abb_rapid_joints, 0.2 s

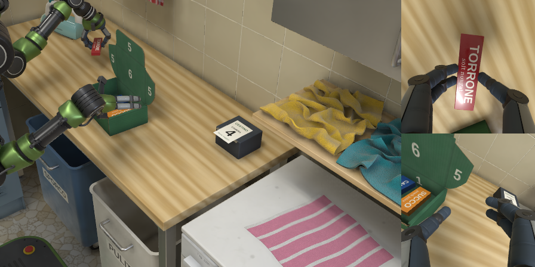R joints 16 -18 141 47 -94 34, 483 -206 176, 90 9 -42, 29 -84 45, 59, tips 0 -38 145, 12 37 146, -12 38 146. L joints 11 26 95 21 -83 134, 670 321 118, 13 17 -98, 82 -57 1, 31, tips 0 24 145, 12 -24 147, -12 -25 146. Torso joints 655. Base. Camera -244 -1383 1102, 53 60 -60, 76 -64 3
T_ROB_R: MoveAbsJ [16.2,-17.9,140.8,46.6,-93.9,34.0], vmax, fine, tool0;
T_ROB_R: g_MoveTo 58.6;
T_ROB_R: Set_thumb [0.0,-38.2,144.9];
T_ROB_R: Set_index [11.5,37.2,146.3];
T_ROB_R: Set_middle [-11.5,37.7,146.1];
T_ROB_L: MoveAbsJ [11.4,25.8,94.6,20.7,-83.3,133.9], vmax, fine, tool0;
T_ROB_L: g_MoveTo 31.0;
T_ROB_L: Set_thumb [0.0,23.8,145.0];
T_ROB_L: Set_index [11.5,-24.0,146.8];
T_ROB_L: Set_middle [-11.5,-24.5,146.4];
Set_torso [655.1];
Set_base [0.0,0.0,0.0];

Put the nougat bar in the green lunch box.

T_ROB_R: MoveAbsJ [16.2,-17.8,140.7,46.6,-93.9,34.0], vmax, fine, tool0;
T_ROB_R: g_MoveTo 58.9;
T_ROB_R: Set_thumb [0.0,-38.5,144.9];
T_ROB_R: Set_index [11.5,37.6,146.3];
T_ROB_R: Set_middle [-11.5,38.1,146.1];
T_ROB_L: MoveAbsJ [9.0,20.4,104.7,25.5,-91.0,129.7], vmax, fine, tool0;
T_ROB_L: g_MoveTo 16.3;
T_ROB_L: Set_thumb [0.0,15.2,142.4];
T_ROB_L: Set_index [11.5,-16.1,144.8];
T_ROB_L: Set_middle [-11.5,-17.6,144.6];
Set_base [0.0,0.1,0.0];
